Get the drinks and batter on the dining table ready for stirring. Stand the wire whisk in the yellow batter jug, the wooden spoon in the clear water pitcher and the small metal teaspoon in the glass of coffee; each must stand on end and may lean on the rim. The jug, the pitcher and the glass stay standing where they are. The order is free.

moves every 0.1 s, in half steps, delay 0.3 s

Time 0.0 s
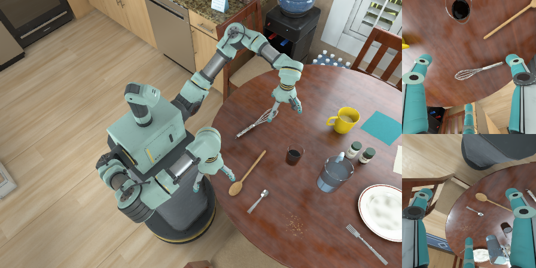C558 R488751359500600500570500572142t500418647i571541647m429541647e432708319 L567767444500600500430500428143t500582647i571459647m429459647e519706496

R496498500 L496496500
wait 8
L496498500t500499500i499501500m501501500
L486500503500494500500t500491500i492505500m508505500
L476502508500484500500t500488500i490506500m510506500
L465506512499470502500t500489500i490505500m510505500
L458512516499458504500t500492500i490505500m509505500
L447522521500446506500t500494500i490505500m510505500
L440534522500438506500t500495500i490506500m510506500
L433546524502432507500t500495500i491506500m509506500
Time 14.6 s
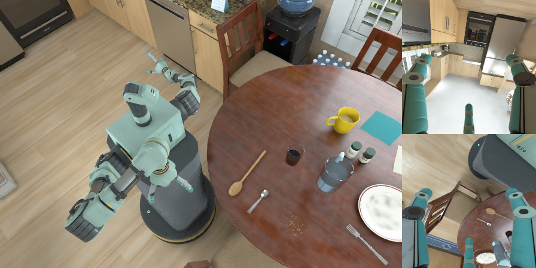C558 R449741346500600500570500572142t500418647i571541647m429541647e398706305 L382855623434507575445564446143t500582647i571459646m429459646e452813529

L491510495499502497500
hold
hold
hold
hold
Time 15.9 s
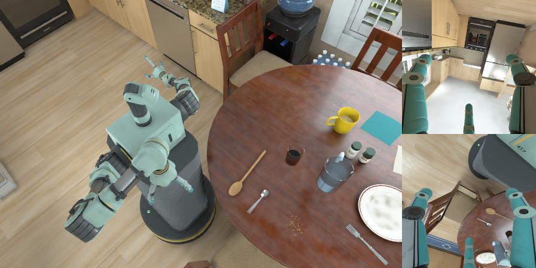C558 R449741346500600500570500572142t500418647i571541647m429541647e398706305 L380861621436509576446565446143t500582647i571459646m429459646e446815527

R498500499
R498504499 L500504500e499506497
R498514499e501516498 L500512500e499516497
R498526499e501528498 L500526500e499528497
R498538499e501542498 L498538499e500540500
R498550499e501552498 L498550499e492550499
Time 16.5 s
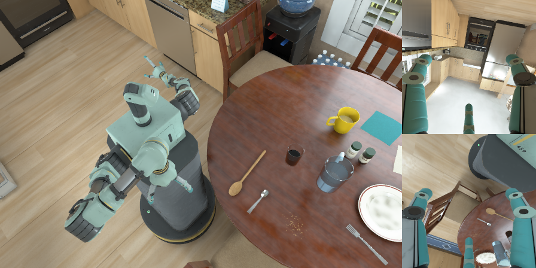C558 R449742346500600500570500572142t500418647i571541647m429541647e398706305 L379861621436509576446565446143t500582647i571459646m429459646e446816526

R498562499e501560496 L497562501e471556493
R498566499e501564496 L497566501e465558491
R496562499e501562498 L497562501e481560495
R496558499e501560498 L498558499e491560496
R498552499e500556500 L500552500e504556501
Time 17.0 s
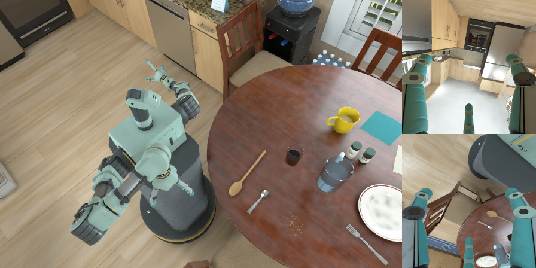C558 R449753346500600500570500572142t500418647i571541647m429541647e398717304 L379872621436510576446565446143t500582647i571459646m429459646e442826525

R498552499e500554500 L500552500e498554499
R497550501e499552502 L500550500e502552501
R497552501e500552500 L497552501e493552497
R498550499e499552502 L498552499e502554501
R498552499e500554500 L498552499e498554499
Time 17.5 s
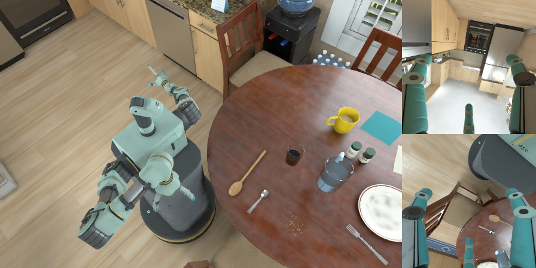C558 R449765346500600500570500572142t500418647i571541647m429541647e398729304 L380884621436509576446565446143t500582647i571459646m429459646e442837525

R498550499e500552500 L500550500e504552501
R498552499e500554500 L500552500e496552499
R498552499e500554500 L498552499e496554499
R498552499e500554500 L497552501e496554499
R498550499e499554502 L497550501e507554503
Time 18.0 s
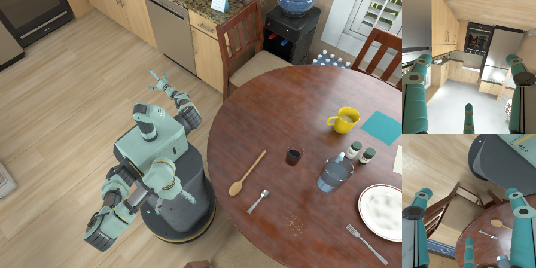C558 R449775346500600500570500572142t500418647i571541647m429541647e398739304 L380895621436509576446565446143t500582647i571459646m429459646e441848525

R498554499e500556500 L500554500e504556501
R498554499e500556500 L500554500e500556500
R498554499e500554500 L500554500e504556501
R498550499e499554502 L498550499e513556505
R498544499e498550506 L500544500e529554509
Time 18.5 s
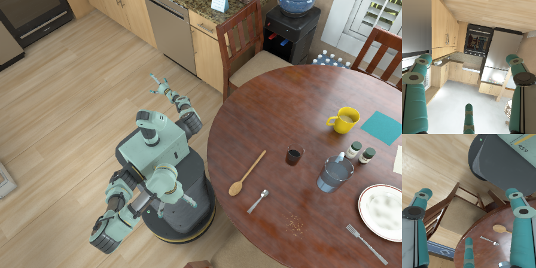C558 R449787346500600500570500572142t500418647i571541647m429541647e398751304 L379906621436509576446565446143t500582647i571459646m429459646e441859525

R498536499e498542506 L500536500e531546510
R500524500e499528504 L500522500e521532506
Le510516502
hold
R498500499
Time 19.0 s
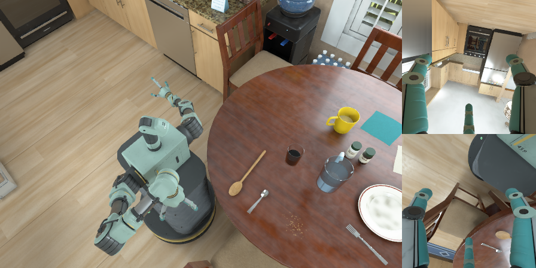C558 R449796346500600500570500572142t500418647i571541647m429541647e398760304 L379915621436510576446565446143t500582647i571459646m429459646e446869526

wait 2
R498502499 L498502499
R498512499e498514499 L500512500e500512500
R498526499e498528499 L498526499e502528501
R498544499e500546500 L500544500e500544500
R498558499e501558496 L500560500e482554495
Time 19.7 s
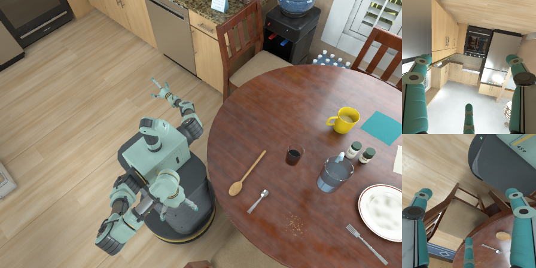C558 R449796346500600500570500572142t500418647i571541647m429541647e398761304 L379915621436510576446565446143t500582647i571459646m429459646e445870526

R498566499e502564494 L499566502e469558492
R498566499e501564496 L498564499e473560492
R498560499e501560498 L498558499e481558495
R498556499e501556498 L500554500e489556496
R498550499e500552500 L498550499e502552501
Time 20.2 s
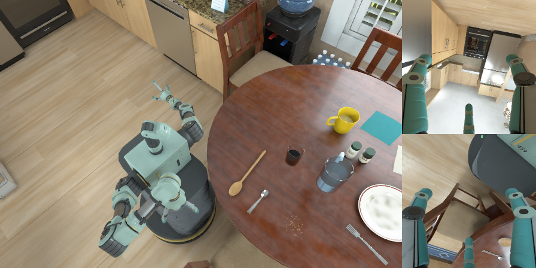C558 R449807346500600500570500572142t500418647i571541647m429541647e398772304 L380926621436510576446565446143t500582647i571459646m429459646e442881525

R498548499e499552502 L498548499e506552502
R498548499e499552502 L498550499e504552501
R498550499e500554500 L500552500e498554499
R498550499e500552500 L500550500e502552501
R498546499e499550502 L500546500e509550504
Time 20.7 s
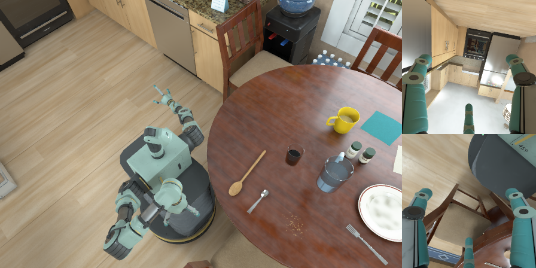C558 R449818346500600500570500572142t500418647i571541647m429541647e398783304 L379937621436509576446565446143t500582647i571459646m429459646e442892525

R498538499e498544506 L500538500e529548509
R500524500e498530506 L500524500e531534510
Le521520506
hold
R498500499
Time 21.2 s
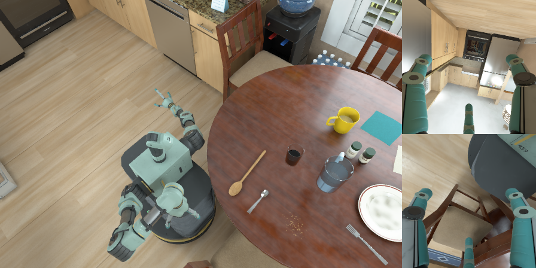C558 R449827346500600500570500572142t500418647i571541647m429541647e398792304 L379947621436509576446565446143t500582647i571459646m429459646e445902526

hold
hold
L505512491t500498500i498501500m502501500
L515526484t500489500i491505500m509505500
L528548470498498495500t500488500i490506500m510506500
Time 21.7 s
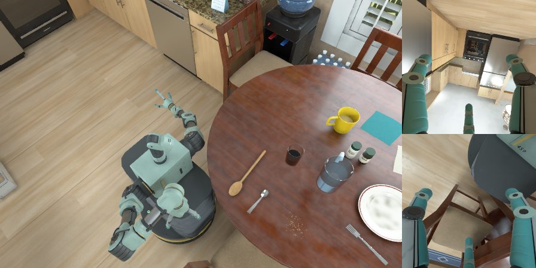C558 R449828346500600500570500572142t500418647i571541647m429541647e398793304 L379948621436509576446565446143t500582647i571459646m429459646e446902526

L539564459496494488500t500489500i490506500m510506500
L552580447493488478500t500493500i491506500m509506500
L558590437492484471500t500494500i490506500m510506500
L564592432490480464500t500495500i490506500m510506500
L565590431488478459500t500495500i490505500m510505500
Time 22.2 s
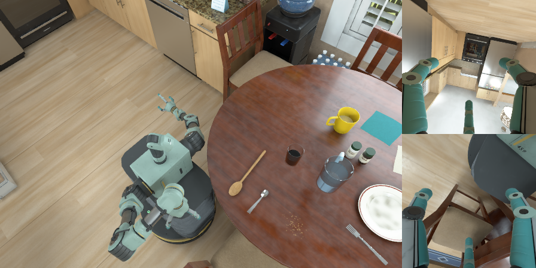C558 R449828346500600500570500572142t500418647i571541647m429541647e398793304 L385958615434514574451567444119t500567647i558466647m442466647e453906524

L566586429487476455500t500494500i496502500m504502500
L566582429487476455500t500492500i496502500m504502500
L566580427487476455500t500491500i497502500m503502500
L567576425487476456500t500501500i496503500m505503500
L567574425487476456500t500492500i483510498m517510498
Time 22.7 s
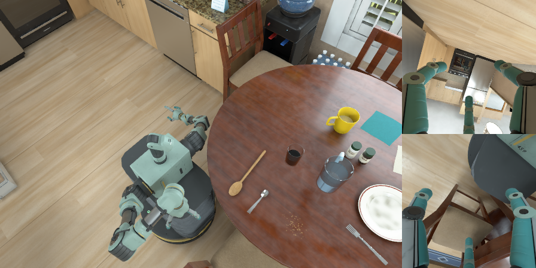C558 R449828346500600500570500572142t500418647i571541647m429541647e398793304 L398977601432539562480572433096t500558647i547473647m453473647e470906524

L568572423487476456500t500498500i499500500m501500500
L568568423487476455500t500497500m497498500
L569566421487476455500t500500499e555512474
L569562419487476455500e553518467
L571560420487476455500e546516468
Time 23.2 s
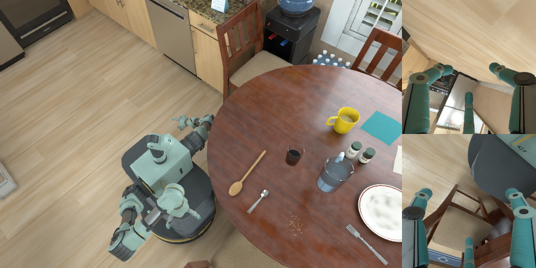C558 R449828346500600500570500572142t500418647i571541647m429541647e398793304 L413993586439564547513567427081t500551647i540476647m460477647e481904524

L573556421487476455500
L574556419487478456500
L576554418487478456500
L577554416487478456500
L579552417487476455500
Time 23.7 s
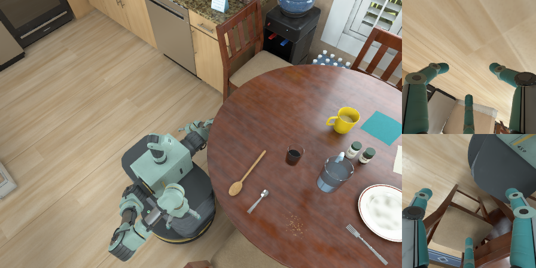C558 R449828346500600500570500572142t500418647i571541647m429541647e398793304 L428999569456584532545551427086t500551646i544474647m456475647e490906518

L580550415487476455500
L582548414487476455500
L585546412487478455500
L587546413487478455500e502512488
L587544411487478456500e499518485
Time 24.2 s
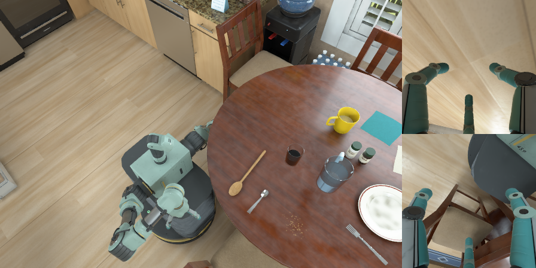C558 R449828346500600500570500572142t500418647i571541647m429541647e398793304 L445999551480596519569527433086t500551646i544474647m456475647e493906517

L590544410489478457500
L592540411488478459500
L588536416491482467500
L579530427493488474500
L566524440496492483500
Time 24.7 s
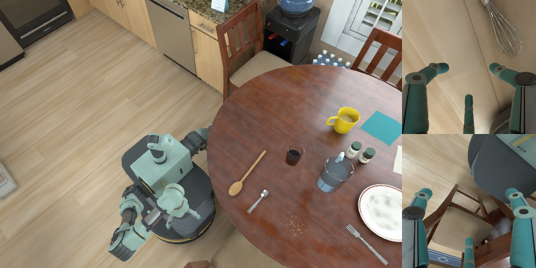C558 R449828346500600500570500572142t500418647i571541647m429541647e398793305 L464999533508599510583499444086t500551646i544474647m456475647e493909514

L553520452
L539512466
L526508478499500497500
L513502488
hold
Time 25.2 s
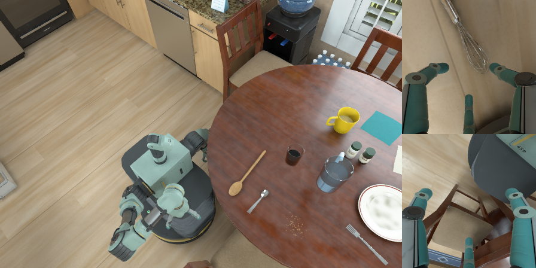C558 R449828346500600500570500572142t500418647i571541647m429541647e398793305 L478999521519598507585487449086t500551646i544474647m456475647e495912510

hold
hold
hold
L506506502499498502500t500504501i504498500m496498500
L513516505499498504500
L521528508496498509500t500504500i504498500m496498500
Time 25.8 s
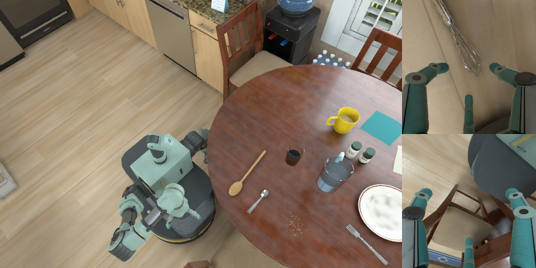C558 R449828346500600500570500572142t500418647i571541647m429541647e398793305 L480999519520598507585486449086t500551646i544474647m456475647e496912510

L524536511495498513500
L522542510497496514500
L518546509498496512500
L514548508
L510550506
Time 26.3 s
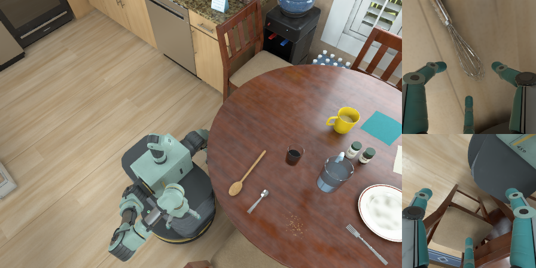C558 R449828346500600500570500572142t500418647i571541647m429541647e398793305 L483999521514599505586490451095t500556646i548472647m452472647e494915507

L506544507
L504538506
L504528506
L504520501
hold
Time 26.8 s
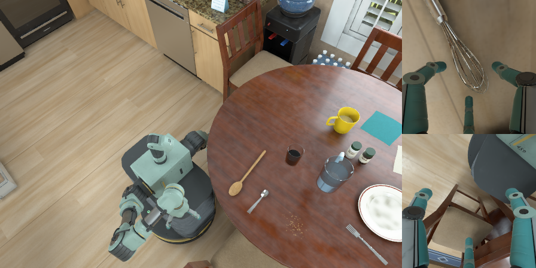C558 R449828346500600500570500572142t500418647i571541647m429541647e398793304 L485999522510599504587493452095t500556646i548472647m452472647e485923501

hold
hold
hold
hold
Lt500495500i497502500m504502500
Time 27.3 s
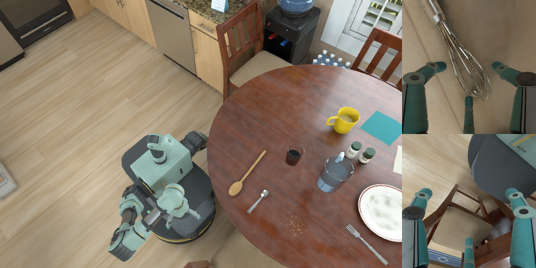C558 R449828346500600500570500572142t500418647i571541647m429541647e398793304 L486999522510599504587493452095t500556646i548472647m452472647e481927497

Lt500494500i496502500
Li496502500m504502500
Lt500495500i496502500m504503500
Lt500495500i496503500m504503500
Li496503500m504503500
Lt500495500i496503500m504502500
Lt500495500i496502500m504502500
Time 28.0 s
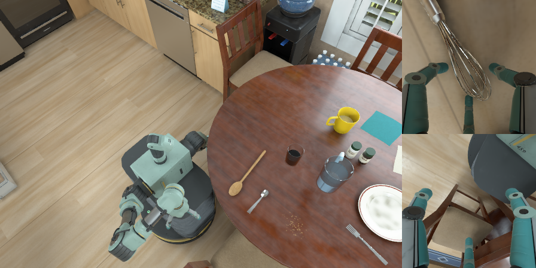C558 R449828346500600500570500572142t500418647i571541647m429541647e398793305 L486999522510599504587493452084t500549646i543475647m457475647e480927497

Lt500495500i496502500m504502500
Lt500495500i495502500m504502500
Lt500495500i495503500m504502500
Lt500501500i495503500m504503500
Lt500497499i497503499m503502499
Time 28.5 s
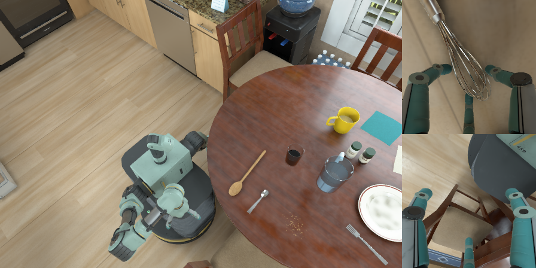C558 R449828346500600500570500572142t500418647i571541647m429541647e398793305 L486999522510599504587493452070t500541646i538478647m462478647e480927497

Lt500491498i491506497m509506497
Lt500485497i486509496m514509496
Lt500484496i485510495m514510496
Lt500483496i488511496m512511497
Li492511497m508512497
Lt500484496i493512497m507512497
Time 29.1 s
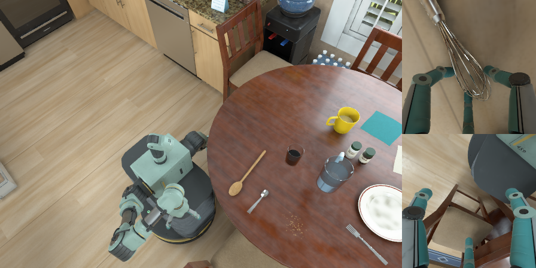C558 R449828346500600500570500572142t500418647i571541647m429541647e398793305 L486999522511599505587493452058t500540646i529480645m471480645e480927497

Lm507513497
hold
Li493513497m506513496
hold
L498498499i494513497
L498494499i495512498m505513497
L494488498500504500500
L491482496500512500500
L488480493500524500500i496513497m504513497
L488480491500536500500
L486482491498548499500
